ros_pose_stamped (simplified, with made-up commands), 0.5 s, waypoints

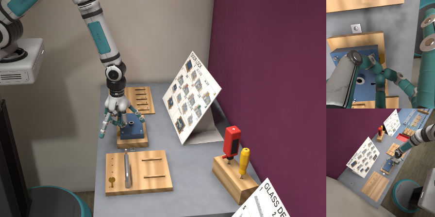R 477 -130 908, 0 0 -100, -47 88 0, 5, tips 0 -9 133, 99 -32 140, 7 10 134, -6 7 132, -99 -32 140. Base. Camera 452 -1350 1713, 15 85 -51, 99 -16 2
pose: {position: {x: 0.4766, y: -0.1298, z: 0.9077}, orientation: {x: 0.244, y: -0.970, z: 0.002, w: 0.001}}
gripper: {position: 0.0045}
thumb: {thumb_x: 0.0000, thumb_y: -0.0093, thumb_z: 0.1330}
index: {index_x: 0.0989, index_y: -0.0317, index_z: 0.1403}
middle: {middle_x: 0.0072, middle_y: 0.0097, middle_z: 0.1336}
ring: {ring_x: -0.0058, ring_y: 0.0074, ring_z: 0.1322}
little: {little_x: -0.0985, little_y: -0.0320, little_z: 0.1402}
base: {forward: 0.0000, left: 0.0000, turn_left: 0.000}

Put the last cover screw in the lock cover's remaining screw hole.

pose: {position: {x: 0.4939, y: -0.0147, z: 0.9043}, orientation: {x: 0.242, y: -0.970, z: 0.001, w: 0.000}}
gripper: {position: 0.0000}
thumb: {thumb_x: 0.0000, thumb_y: -0.0060, thumb_z: 0.1308}
index: {index_x: 0.0942, index_y: -0.0305, index_z: 0.1425}
middle: {middle_x: 0.0048, middle_y: 0.0053, middle_z: 0.1309}
ring: {ring_x: -0.0041, ring_y: 0.0060, ring_z: 0.1315}
little: {little_x: -0.0933, little_y: -0.0301, little_z: 0.1428}
base: {forward: 0.0003, left: -0.0001, turn_left: 0.000}
